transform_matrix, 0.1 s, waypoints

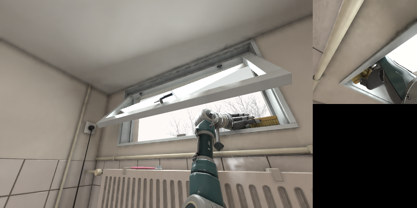R 5 -712 1905, -98 -21 3, 21 -97 6, 25, tips 14 28 124, 21 67 125, 4 68 125, -13 63 122, -28 65 109. Camera 88 -66 1746, 48 -76 44, -85 -53 0
matrix: -0.020 0.215 -0.976 0.005 -0.069 -0.975 -0.213 -0.712 -0.997 0.063 0.035 1.905; gripper: 0.025; thumb: 0.014 0.028 0.124; index: 0.021 0.067 0.125; middle: 0.004 0.068 0.125; ring: -0.013 0.063 0.122; little: -0.028 0.065 0.109

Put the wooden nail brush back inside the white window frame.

matrix: -0.025 0.217 -0.976 0.005 -0.069 -0.974 -0.215 -0.713 -0.997 0.062 0.039 1.906; gripper: 0.029; thumb: 0.014 0.025 0.125; index: 0.021 0.070 0.125; middle: 0.004 0.071 0.125; ring: -0.013 0.066 0.122; little: -0.028 0.068 0.109
